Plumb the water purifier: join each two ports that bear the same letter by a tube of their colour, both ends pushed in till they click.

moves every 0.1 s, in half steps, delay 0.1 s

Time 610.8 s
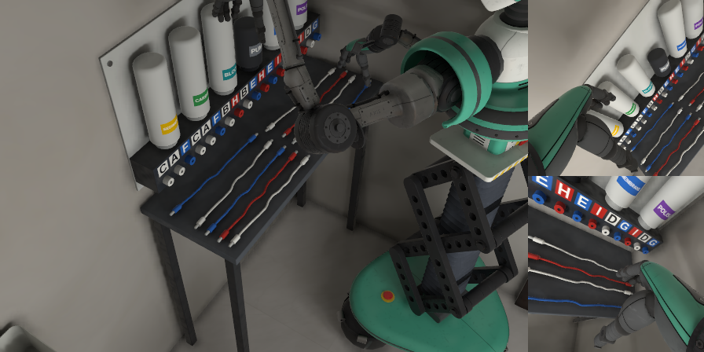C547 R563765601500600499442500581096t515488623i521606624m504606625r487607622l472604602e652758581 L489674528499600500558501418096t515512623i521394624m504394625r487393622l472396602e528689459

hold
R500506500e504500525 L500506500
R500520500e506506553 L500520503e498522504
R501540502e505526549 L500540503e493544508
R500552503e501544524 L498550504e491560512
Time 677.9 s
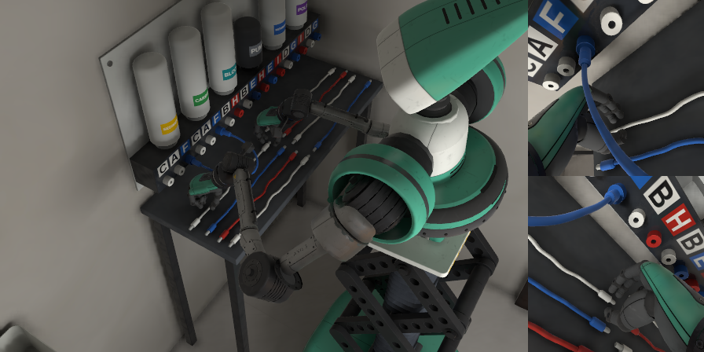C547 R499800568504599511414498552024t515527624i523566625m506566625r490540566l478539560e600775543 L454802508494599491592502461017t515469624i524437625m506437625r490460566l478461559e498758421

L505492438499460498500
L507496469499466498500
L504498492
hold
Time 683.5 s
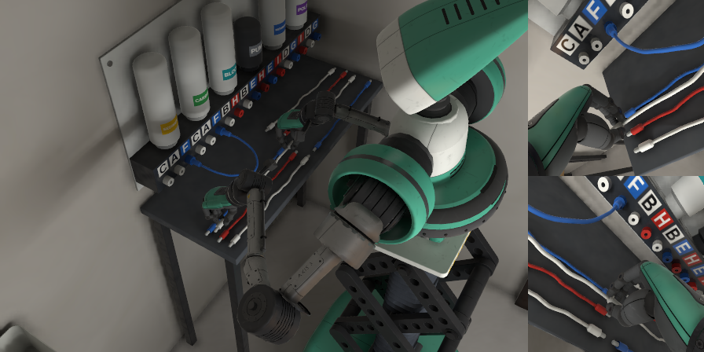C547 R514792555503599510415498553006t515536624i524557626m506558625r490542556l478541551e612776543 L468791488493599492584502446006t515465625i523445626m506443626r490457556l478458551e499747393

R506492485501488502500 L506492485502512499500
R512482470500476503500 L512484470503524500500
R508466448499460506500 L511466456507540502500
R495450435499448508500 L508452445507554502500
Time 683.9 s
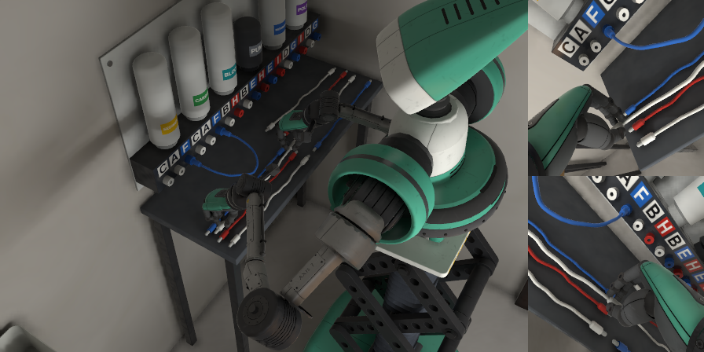C547 R515790552501600510410497543006t515536624i524557626m506558625r490543556l478541551e614776543 L469789484492600494578503437006t515465625i523445626m506443626r490457556l478458551e499742388

R476436427499442508500 L495436448508560501500
R459430431498440507500 L484430460508562501500
R440432443498440507500 L467432480508560501500
R430442456498442507500 L456440499510560503500
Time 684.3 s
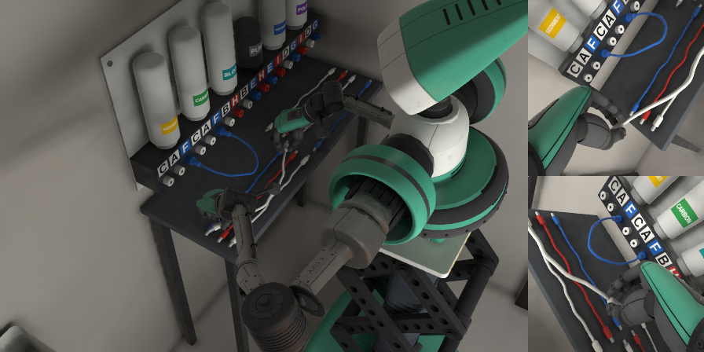C547 R509777537492599508400491505006t515536624i524557625m506558625r490543556l478541551e610774548 L468777475490599503545507411006t515465625i523445626m506443626r490457556l478458551e502715372

R420460476499442508500 L451458525510560503500
R417476491499440508500 L452474545510560503500
R411488503497440510500 L458490566510562500500
R409494507497440510500 L461496576510564503500e452612598
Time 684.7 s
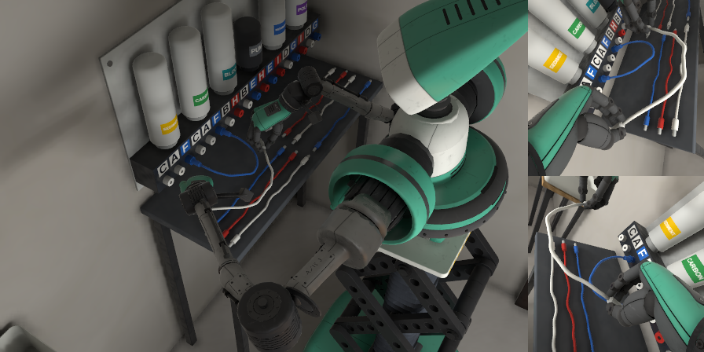C547 R494770533485599503408487464006t515536624i524557625m506558625r490543556l478541551e595769553 L458769481491599513506513401006t515465625i523445626m506443626r490457556l478458551e500718375

R405498506497440510500 L464500584510564503500e450590618
R406502500497440510500e412444511 L465502588509562505500e450564631
R411514493499444508500e414436514 L471514586508558504500
R418526493499450508500e422432510 L478526578508554504500
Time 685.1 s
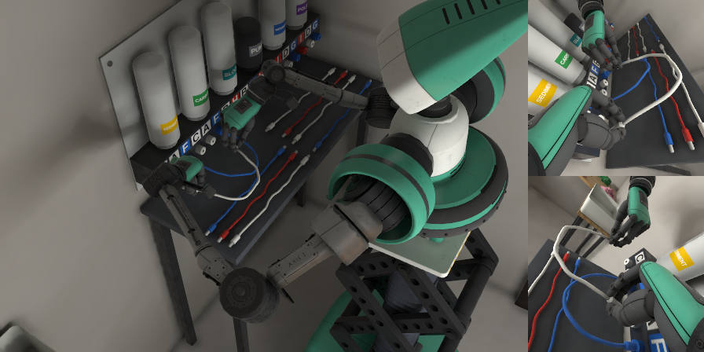C547 R475770532479598494431481430006t515536624i524557625m506558625r490543556l478541551e578760557 L451770498497598522464519409006t515465625i523445626m506443626r490457556l478458551e490737397

R439532497498464507500e442448500 L484532558505538503500
R462530500498480504500 L489532534502522503500
R484522500500492503500 L494522512
L498508504
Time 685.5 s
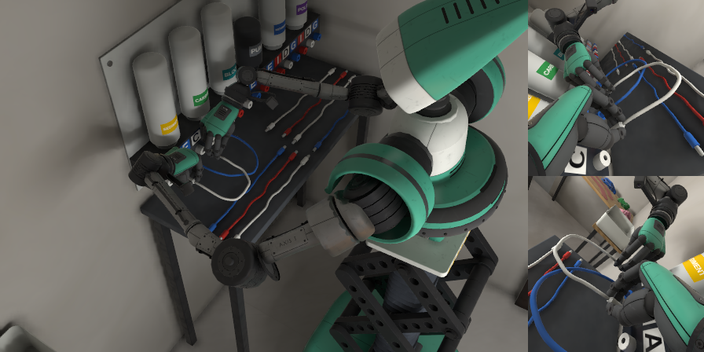C547 R464776531478597489449479417006t515536624i524557625m506558625r490543556l478541551e566750557 L448776509502597524443521421006t515465625i523445626m506443626r490457556l478458551e486741418

L500500500
hold
hold
R495502504500500497500 L489498486
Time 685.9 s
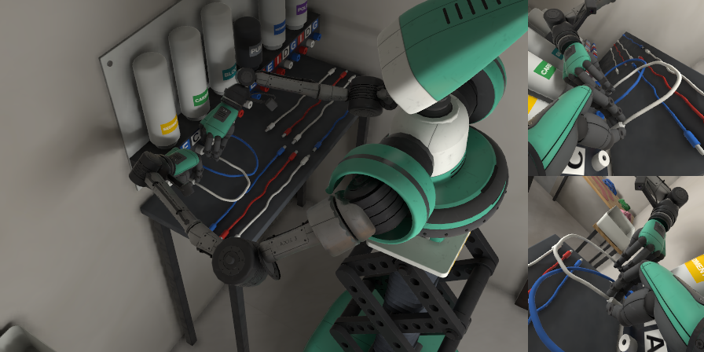C547 R464777531477597489450479416006t515536624i524557625m506558625r490543556l478541551e565750557 L448776509501597524443521421006t515465625i523445626m506443626r490457556l478458551e486741419

R494502505 L477498474501500502500
R494500502 L473498468
L477500474
L483498485
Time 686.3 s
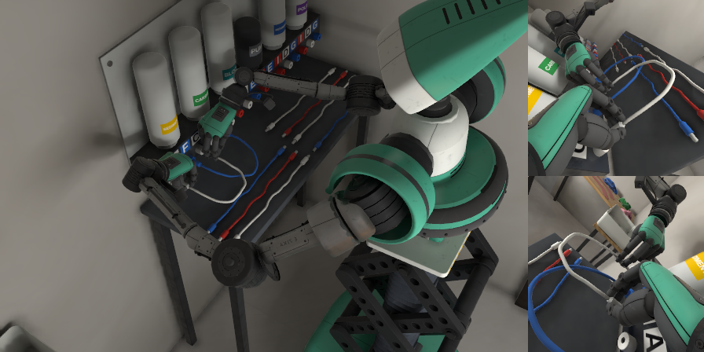C547 R463777532479597489449479416006t515536624i524557625m506558625r490543556l478541551e564749556 L444776505501597525443521421006t515465625i523445626m506443626r490457556l478458551e485740418

R501500502 L491498495
R498500504 L494498502
R494500505 L494500505500502500500
R489498506 L492500506
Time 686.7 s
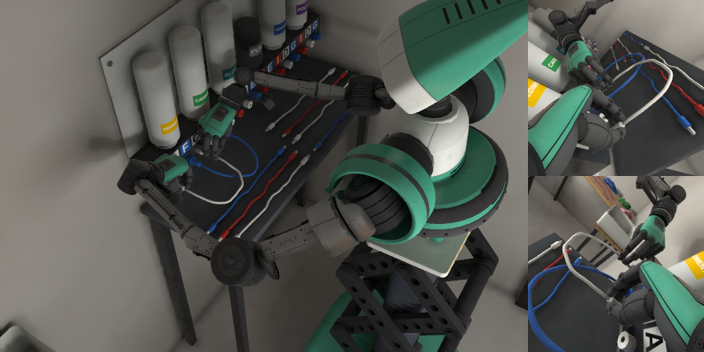C547 R462777532479597489449479416006t515536624i524557625m506558625r490543556l478541551e564748556 L442776504501597525443521421006t515465625i523445626m506443626r490457556l478458551e485740418

R489498506 L489500506
hold
hold
R498500504
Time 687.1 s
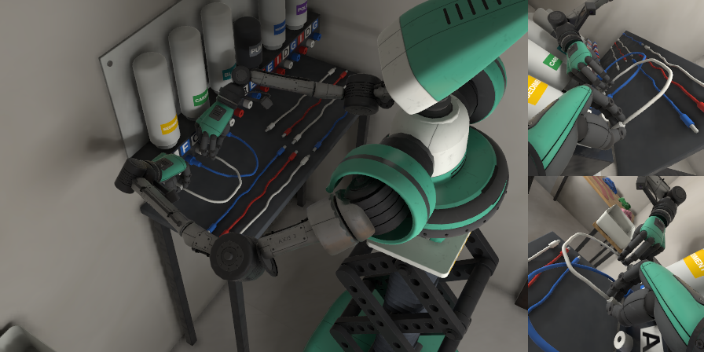C547 R461777533479597489449479416006t515536624i524557626m506558625r490543556l478541551e562747556 L441776504501597525442521421006t515465625i524444626m506443626r490457556l478458551e484739421

hold
hold
R497500505 L497502502
R496500508 L494502502
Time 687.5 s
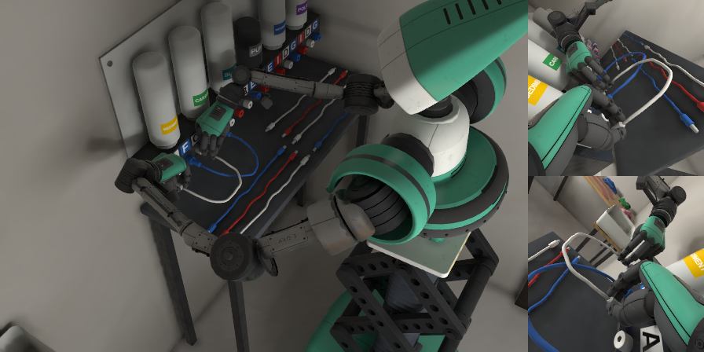C547 R461777533479597489449479416006t515536624i524557626m506558625r490543556l478541551e562747556 L441776504501597525442521421006t515465625i524444626m506443626r490457556l478458551e484739421

R495500509 L492502503
R491502512 L489502506
R490502513 L487502505
R488502514 L487502505
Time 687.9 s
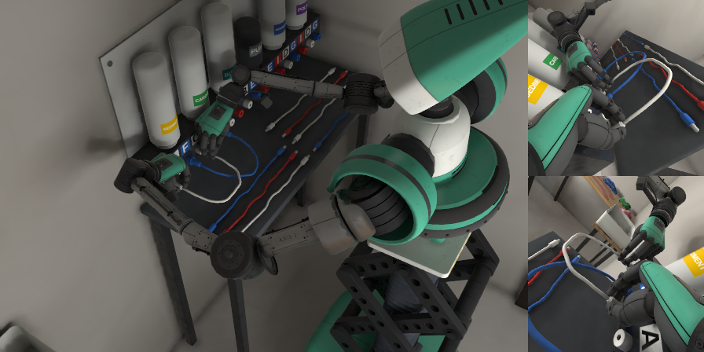C547 R461777533479597489450479416006t516536624i524557626m506558625r490543556l478541551e562746555 L440776505501597525442521421006t516465625i524444626m507443626r490457556l478458551e484739422

R487502513 L491502507
R489502509 L492502509
hold
R493502511 L490502503
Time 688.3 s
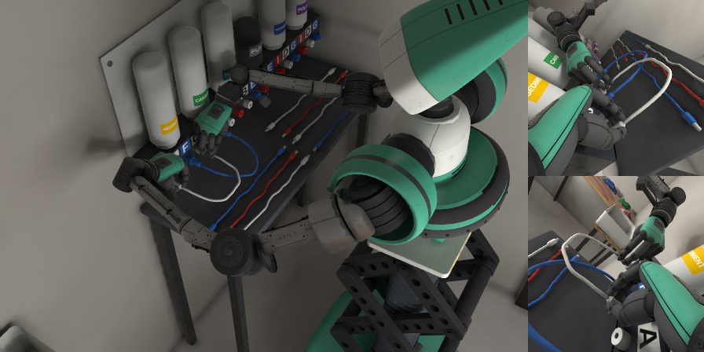C547 R460777534479597489450479416006t516537624i524557626m506559625r490543556l478541551e561745555 L440776505501597525442521422006t516464625i524444626m507443626r490457556l478458551e484738423

R497502505 L496502501
R498502501 L500500500
R499502498 L501502502
hold
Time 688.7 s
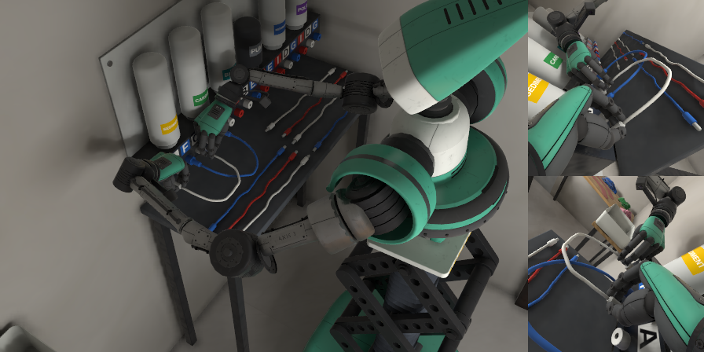C547 R460777534479597489450479416006t515537624i524557626m506559625r490543556l478541551e561746555 L440776505501597525442521421006t516464625i524444626m507443626r490457556l478458551e484739422

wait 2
R497500502t502518493i498490496m499490496r500500501 L498500501t501480492i498511496m499511495r500500501
Rt501508497i499497498m500496498r500499502l500500503 L497500502t500490496i499504498m499504497r500502503l501501503
R497500502t500497500i499504500m500503500r500498505l501498507 Lt499502499i500496499m500496499r500502505l501503505
R498500504501502502500t499494500i500506500m500505500r500498509 L498500501501498502500t499506500i500493500m500494500r500502508l500502504
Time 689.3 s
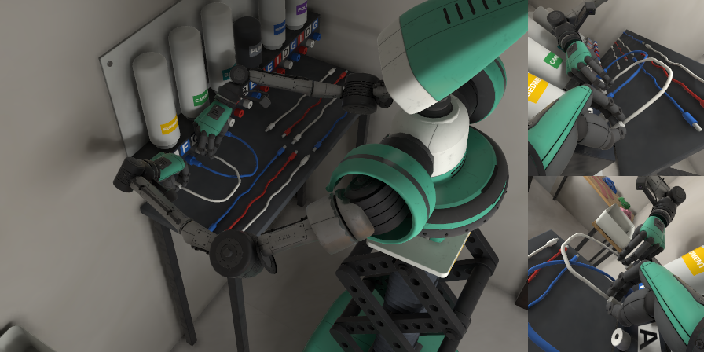C547 R460777534479597489449479416007t516536624i524557626m506559625r490543557l478541552e561746555 L440776505501597525442521421006t516465625i524443626m506442626r490458557l478459552e484739422

R500500500507506509500t499493501i499506500m500505500l500499503 L502500499505494509500t499506500i500493500m500494500
R503502498516512518500i500504500r500499505l500499503 L505502496510488520500t499505500r500500504l500500502
R509502493525520529500t500498500i500501500m500501500l500500503 L512502493519480534500t500502500i500499500m500499500r500500502
R516502488532526538500 L515502490525472544500t500499500l501500502
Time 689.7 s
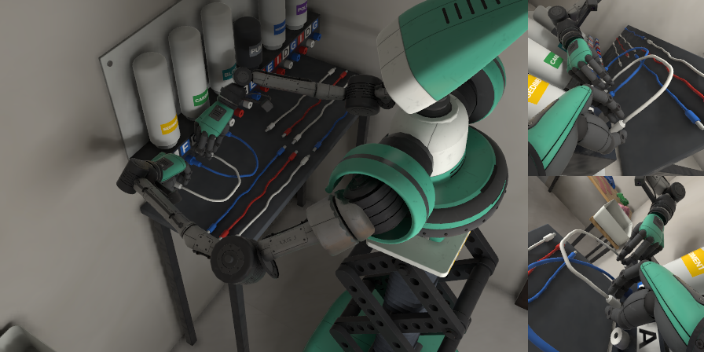C547 R459778534472596495447481417019t515530625i524564625m506564625r490540565l479539558e565749556 L439776506494596528444520420019t515470624i524436625m506436625r490460565l478461556e485740417

R518502484536528546500t500501500 L520502490528470552500t500499500l501500502e548510386
R516504482538528549500 L519504492529470553500
R513508485537528547500 L518506494529470553500
R512508486536528546500 L515506496528470549500l500500501
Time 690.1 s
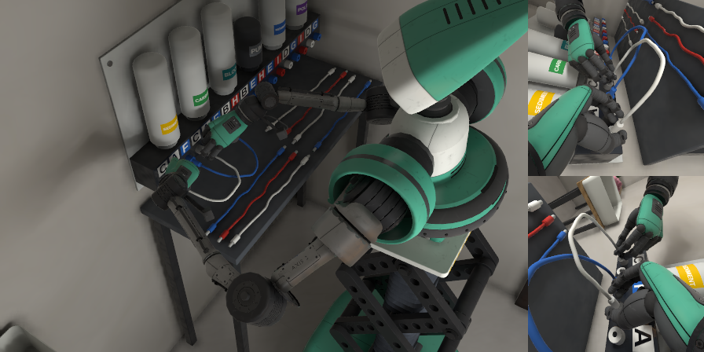C547 R461778533448582524437483424019t515530625i524564625m506564625r490540566l479539560e579760557 L441777504457581539454517413019t515470624i524436626m506436625r490460566l479461559e494743396

R509506488531524537500 L513504497525476541500
R507504492524518527500 L512502499519484531500
R502502499515510516500 L506502501509492518500
L501500502
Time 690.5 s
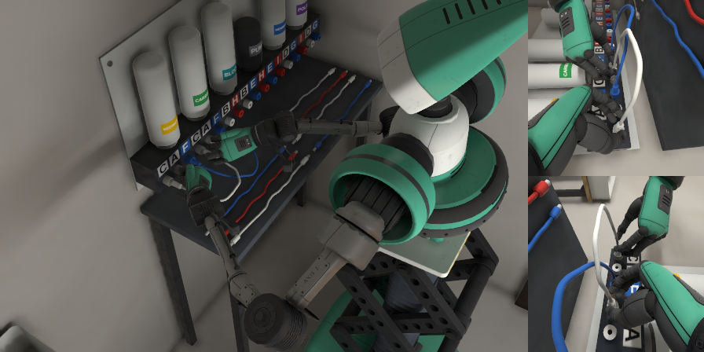C547 R463778531435559548430480431019t515530625i524564625m506564625r490540566l479539560e589770548 L443777503430558541464520409019t515470624i524436626m506436625r490460566l479461559e503746387

hold
R500502500
hold
hold
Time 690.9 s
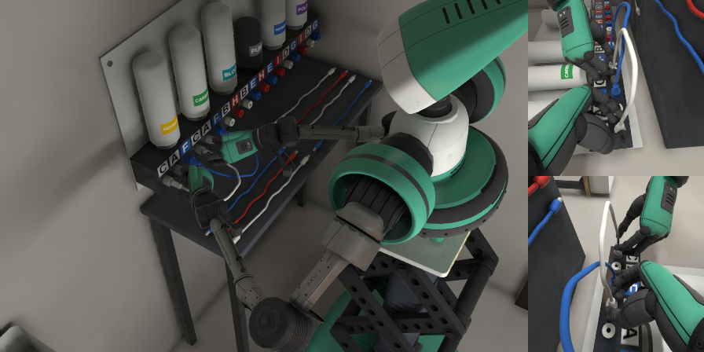C547 R463778531434555551430480432019t515530625i524564625m506564625r490540566l479539560e590771546 L443777504427555541465520409019t515470624i524436626m506436625r490460566l479461560e505748387

hold
R500498500
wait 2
R500498497t500506500i500495500m500495500 L500498500t500496500i500505500m500505500
R500496497 L501496502
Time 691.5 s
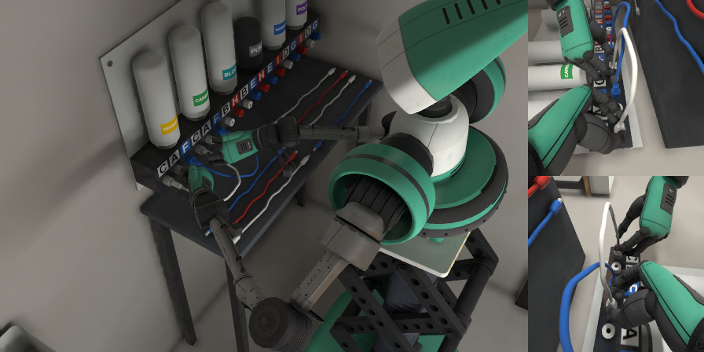C547 R463778531434556551430480432018t515530625i524564625m506564625r490540566l479539560e590771546 L443777503427555541465520409019t515470624i524436626m506436625r490460566l479461560e505748387

R500496497t500506500i500494500m500495500 Lt500496500i500506500m500505500
Rt500506500i500494500m500495500 Lt500496500i500506500m500506500
Rt500505500i500494500m500495500 Lt500496500i500506500m500505500
Rt500506500i500494500m500495500 Lt500496500i500506499m500506499
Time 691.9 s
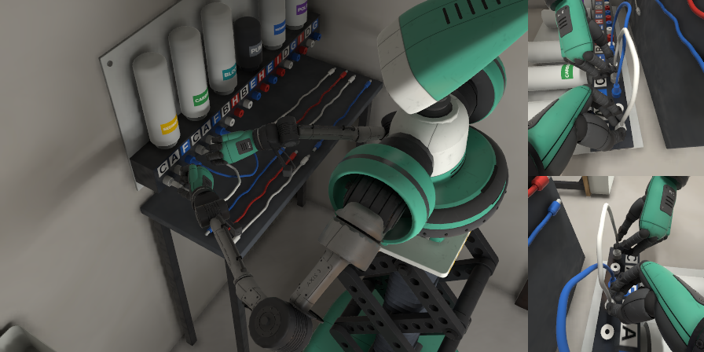C547 R463777531434556551430480432004t515537625i524556626m506557625r490540566l479539560e590771545 L443776504427555541465520409006t515465624i524444626m506443626r490460566l479461560e505748387

Rt500508499i500494499m500500499 Lt500496500i500505499m500506499
Ri499493499m500500499 Lt500495500i500506499m500501499
Rt500512496i498494498m500495498l500500499 Lt500494499
Rt500512495i497493497m500494498r500500498l500500498 Lt500497499i499505499m500502499
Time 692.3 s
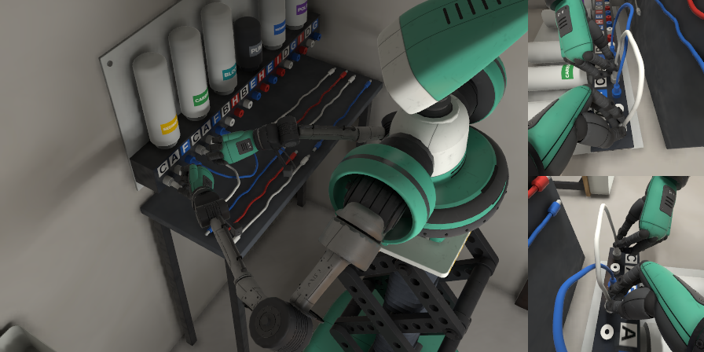C547 R463777531434556551430480432001t516538626i525553626m506556625r490540566l479539560e590771545 L443776504427555541465520409002t515464625i525448626m506446625r490460566l479461560e505748387

R495500507t500514495i497493497m499494498 L493500501t500488496i497505498m500506498r500500499l500500499
R490500510t500515495i498492497r500500497l500500498 L487500503t501487496i497505498r500499498l500500498
R484500518t501516495i498491497m500498500l500500498e488490517 L477500506t501488497
R474502525t500511497i499494498m500501501r500501498 L466502512t501490497i499504498m499503499r500500498
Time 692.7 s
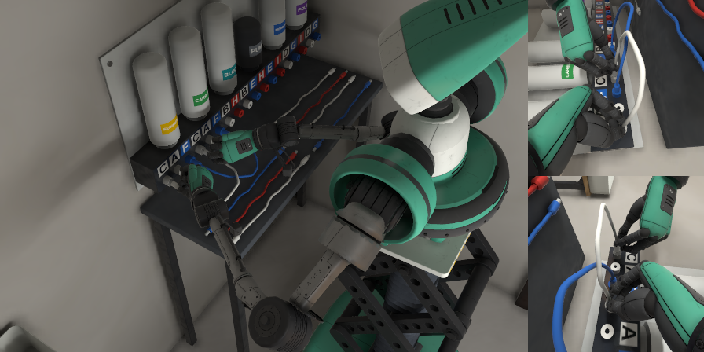C547 R463777531434556551430480432000t516539625i524554626m506549623r490540564l479539558e589771546 L443776504428556541464520409000t515463625i524449626m507449624r490460565l478461558e504747387

R467506533 L460502516r500500499
R466506537m500501500r500501500 L455502517501498502500
R466508542 L452504517
R470510536i497493498 L453506514
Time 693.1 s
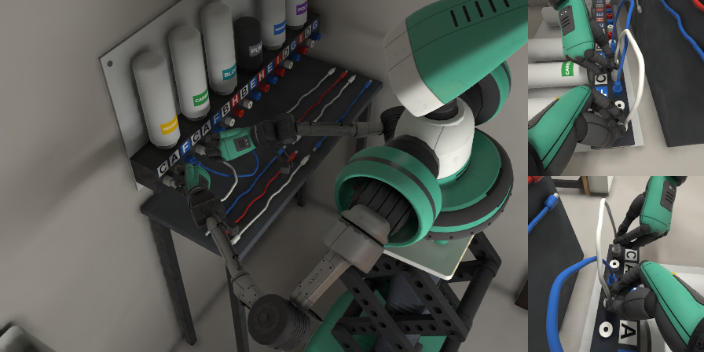C547 R461777533434556550430480431000t517540625i526554626m506550624r490541563l479539557e587769548 L441776504428556541465521409000t517461625i525447626m506451624r490459563l478461558e502747389

R467510533l500500501 L455506517
R464510526501502502500e485488510 L460508524
R474508518 L469506519
R485506514 L477506510
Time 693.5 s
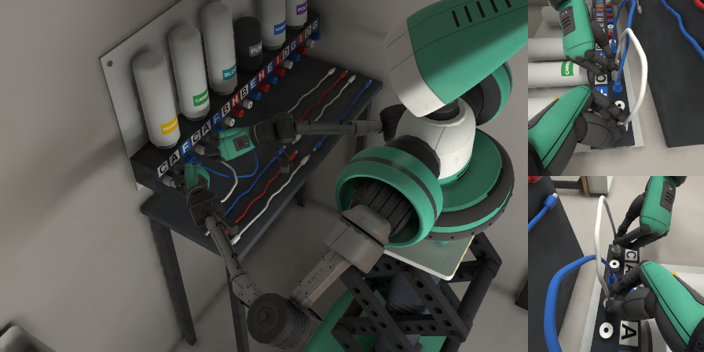C547 R461777533434556550431479431000t517539626i525555627m506550623r490541563l478539557e586768550 L441775504428556541465521409000t517461624i526446626m506452623r490459563l478461558e501746390

R487506515 L485510504
R487506515
R485506517
hold
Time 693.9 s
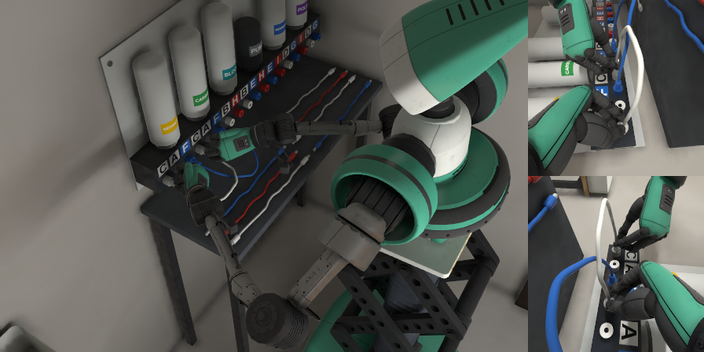C547 R461777533434556550430479431000t517539626i525555627m506550623r490541563l478539557e587769550 L440776505428556541465521409000t516461624i525446626m506452624r490459563l478461558e502747389

L482506506
R488500514t499509497i498494498m500501501 L485502504t500494498i498506498m500499500
R496492508500502500500t499501498i499501499m500507501r500499501l501500501 L492494499500498500500t500500499i499500499m501494501r500500501l501500501
R511482501496508498500t498492499i500508499m500513502r500500502l500500502 L507482492501494494500t500506500i499494500m501488502r500500502l501500502
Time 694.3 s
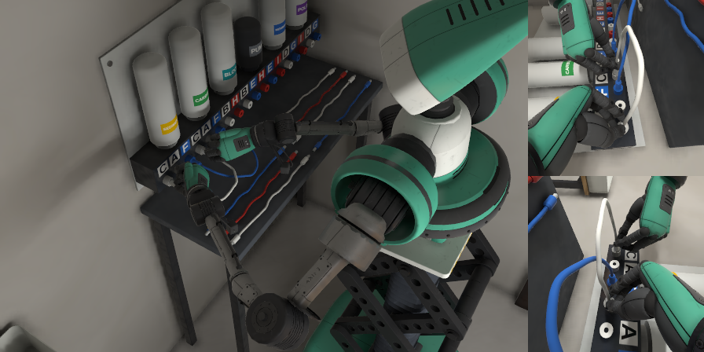C547 R461777533434556550430479431000t517539625i525555627m506551624r490541563l478539557e587769550 L440775505428556541465521409000t516461624i526445626m506451624r490459563l478461558e502747389

R532470493489516496500t499488499i501512500m500514501l500500502 L527470486501484489500t499509501i499491500m500487502
R563472483479528493500i500509498r500500502e528524468 L555468480501474479500i499493499m500491501r500500502l500500501
R591478487471540492500t500494500i499504499e543528464 L576476474502460470500t500505500i499496499
R607486497465548492500e555530457 L582486472503452462500t500502500
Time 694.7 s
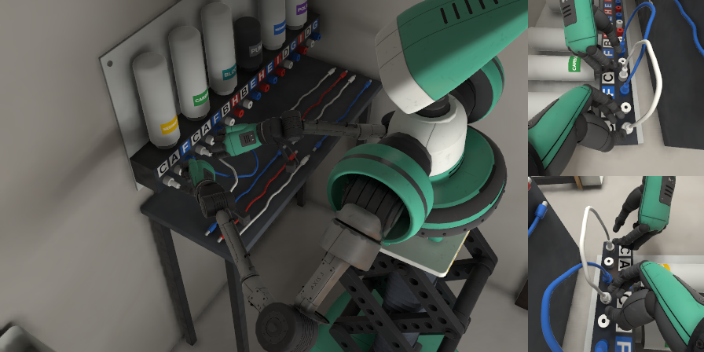C547 R469772532443563553421476444022t515529624i525566625m506565625r490541565l478539559e590771546 L447771501429563532479525405016t515468625i524437626m506437626r490459566l479461559e508752387

R614492510463550488500e558524464 L579492468504448459500
R618498517463552488500e560518476 L576496464504448459500
R620504523463552488500e561516475 L573502460504448459500
R618516527463552488500 L568514460504448459500
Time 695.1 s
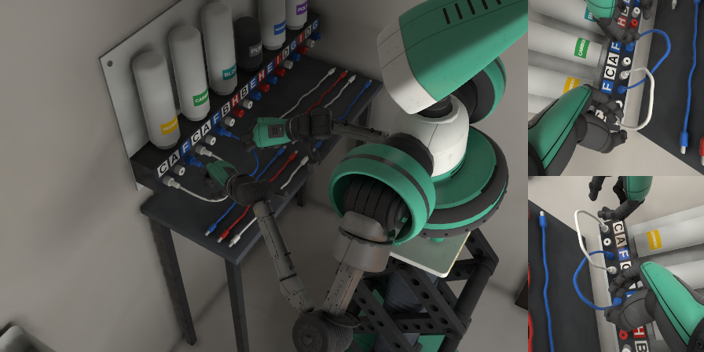C547 R493772533466580550406472480023t515528624i524566625m506566625r490540566l478539560e602776540 L463770494442581512520528406018t515470625i524437625m506437626r490460566l479461559e525766392

R614532532462550487500 L560532463501448459500
R604550538462550487500 L551550468501448459500
R593564544462552487500 L540564476502450458500
R572578550463552486500 L526576485504452459500
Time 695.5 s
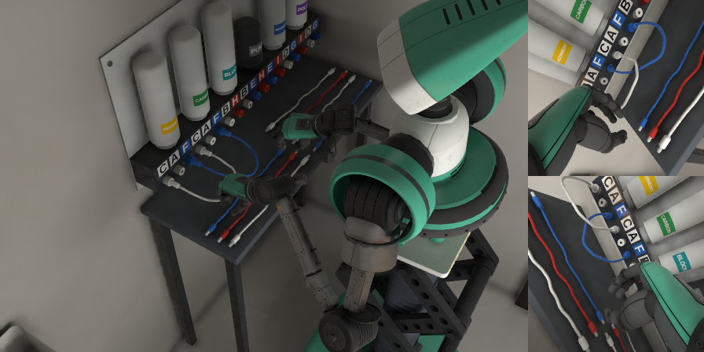C547 R516779540487593534404480520023t515528624i524566625m506566625r490540566l478539560e617779533 L476778485466594497558519421018t515470625i524436625m506437626r490460566l479461559e539774400

R549588553465550487500 L511586494503454462500
R527586547469542489500e512500480 L502584499502464470500
R508572537478530492500e503498508 L497572502501476482500
R500546523489516496500e499498521 L497550502
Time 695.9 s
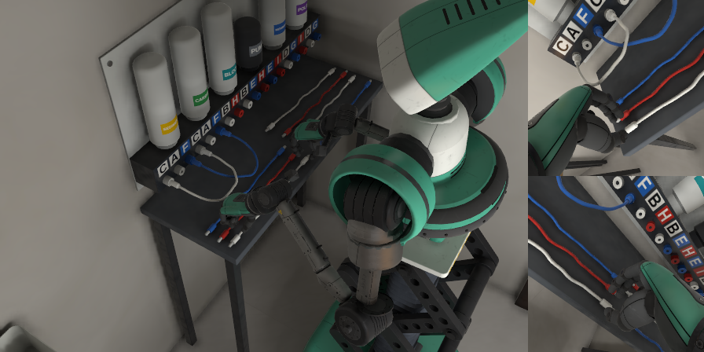C547 R526796549503599513415496552023t515528624i524566625m506566625r490540566l478539560e625778525 L479795484491599493581504441018t515470625i524436625m506437626r490460566l479461559e548777408

R499522511e500498516 L498524501500496497500
R501504502500502500500
L502498499
hold
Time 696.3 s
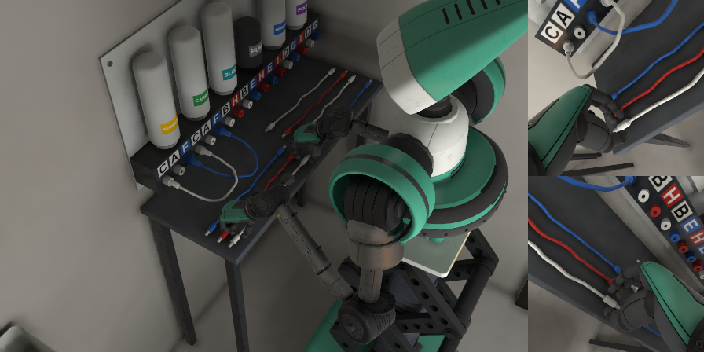C547 R526800551504599510418498557023t515528624i524566625m506566625r490540566l478539560e625778528 L478800484493600493583502444018t515470625i524436625m506437626r490460566l479461559e550778409

R498502501 L500500500
R493504508 L494506505
R490508513 L489512509498502501500
R490514510 L489518509
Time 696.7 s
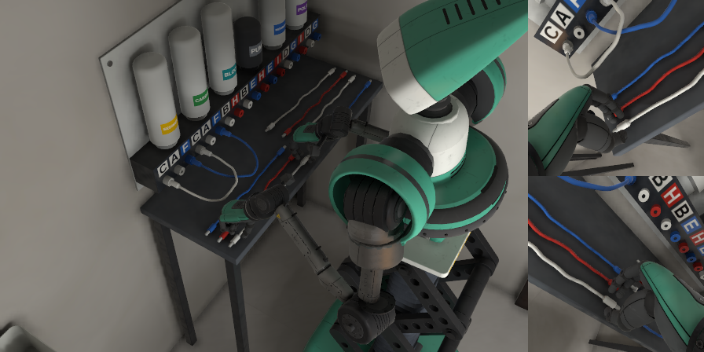C547 R525801551504599510418498556023t515528624i524566625m506566625r490540566l478539560e624778528 L478800485493600493583502444018t515470625i524436625m506437626r490460566l479461559e550778409

R495518504 L494520505
R498520501 L498520501
R500520500 L502518499
R500516500 L500514500
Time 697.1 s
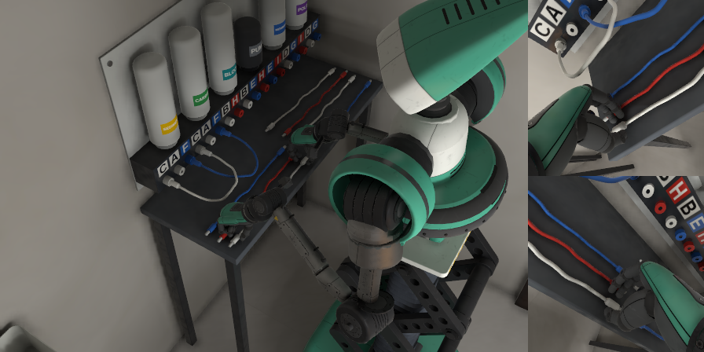C547 R524805552505599510417498556023t515528624i524566625m506566625r490540566l478539560e624778529 L477804486493599492582502443018t515470625i524436625m506437626r490460566l479461559e549778409

R500510500 L500510500
hold
R500500500
hold
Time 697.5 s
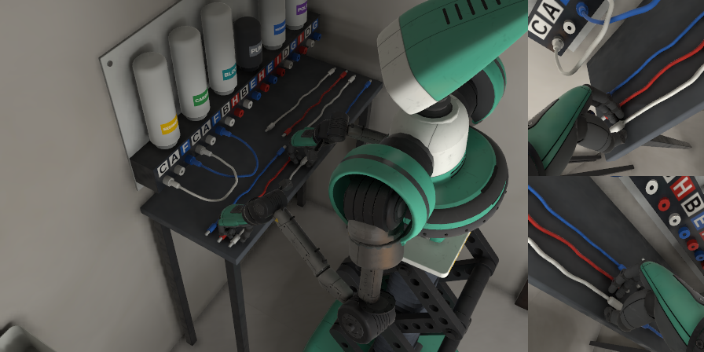C547 R524807552505599510417498556023t515528624i524566625m506566625r490540566l478539560e624778528 L477806486492599493582502443018t515470625i524436625m506437625r490460566l479461559e550778409

hold
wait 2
R498500501 Lm500499500
hold
hold
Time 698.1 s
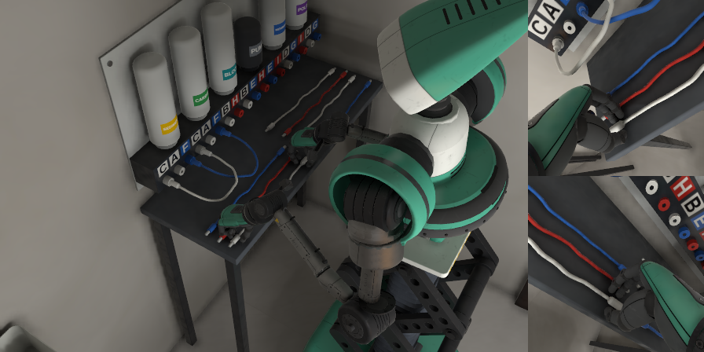C547 R524807552504599510417498556023t515528624i524566625m506566625r490540566l478539560e624778528 L477806486492599493582502443018t515470625i524436625m506437625r490460566l479461559e550778409

hold
Rt500505500i500496500m500495500 Lt500494499i500504500m500504500
hold
Rt500505500i500495500m500495500 Lt500495500i500504500m500504500
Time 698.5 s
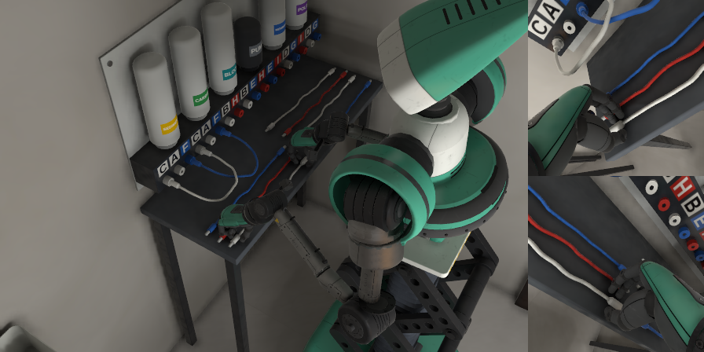C547 R524807552504599510417498556019t515529624i524564625m506564625r490540566l478539560e624778528 L477806486492599493582502443013t515467624i524438625m506439625r490460566l479461559e550778409

Rt500505500i500495500m500495500 Lt500501500i500504500m500499500
Rt500504500i500495500m500495500 Li500504500
Rt500505500i500495500m500495500 Li500505500
Rt500500499i500495500m500500499 Lt500499500i500501500
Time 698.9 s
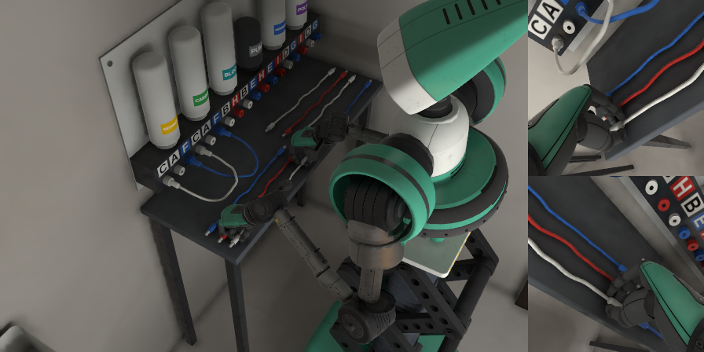C547 R524806552504599510417498556010t515533625i524558625m506559626r490540566l478539560e624778528 L477806486492599493582502443011t515467624i524443625m506440625r490460566l479461559e550778409

Ri500495500m500501499 Lt501491498i499503499m500503499r500500499l500500499
Rt500506498i499498499m500496498 L500502500t502483495i498506497m500507498r500500497l501500497
Rt501515497i498496498m500492498r500500498l501500498 Lt502478492i498510496m500509496
Rt502520495i498493497m500490497r500500497 Lm499509496r500500497
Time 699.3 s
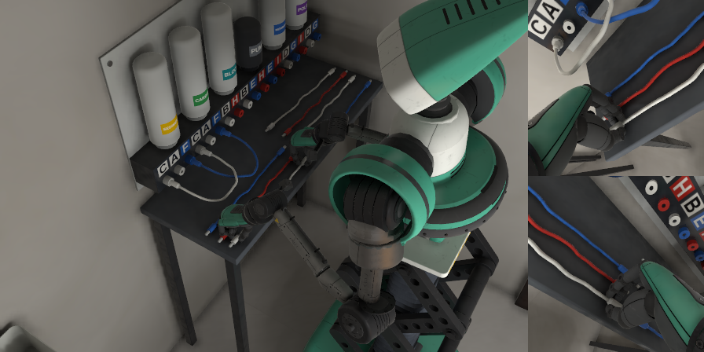C547 R524807553504599510417498556008t515533624i524556626m506558625r490540566l478539559e624778528 L477806486492599493582502443007t515464624i523443625m506441624r490460564l479461558e550778409

Rt502518494i498493497l501500497 Lr500500497l501500497
R500496500t502519493i498492497m499490496r500500497 L500496500
R500486500t502521492i498490496m499489495r499500497l500500498 L500484500r500500497
R500464500t502522492i498489496l500500498 L498464501r500500497l500500498
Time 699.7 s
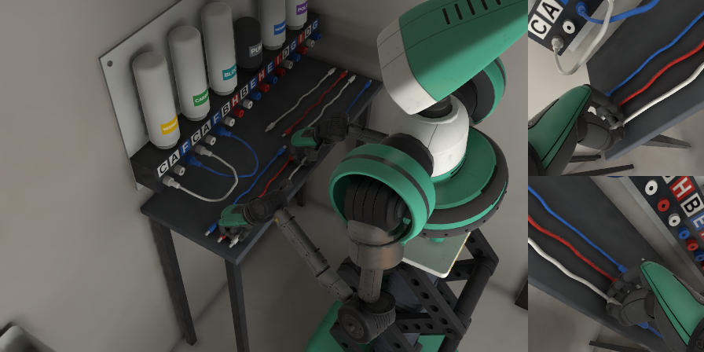C547 R524806552505599510417498556006t515536624i523556626m506558626r491540562l479539556e624778528 L477806485493599492582502443006t515464624i524443625m506441624r490460561l480461555e550778409

R500440500m499488494r500500497l500500498 L497440500
R500432500l500501498 L499432498r500499497l500499498
R500442500t502522491r500501497l500501498 L500442500
R500464500 L500462500
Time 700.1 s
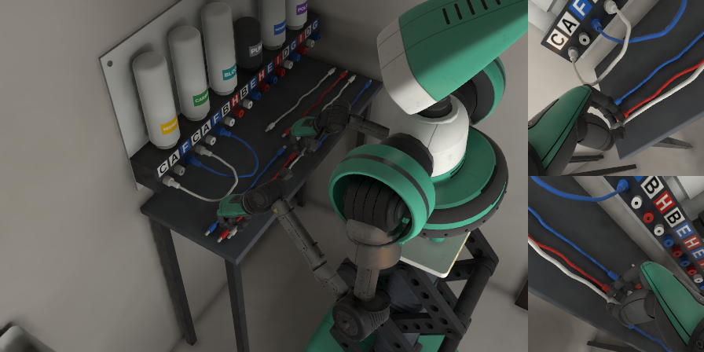C547 R524795552504599510417498556006t515536625i524556626m506558626r490540559l479540554e621779529 L476794485492599493582502443006t515464624i524443625m506441624r490459558l479460552e547778411

R498482501l500501498
Rr500501498 Lr499499499l500499499
hold
hold
